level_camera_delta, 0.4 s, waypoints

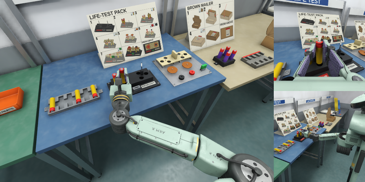R -90 409 477, -5 1 100, 100 1 5, 21. Base. Camera 517, -4 74 67, 100 5 0

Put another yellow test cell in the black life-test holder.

R501513499501500499496 B500500500
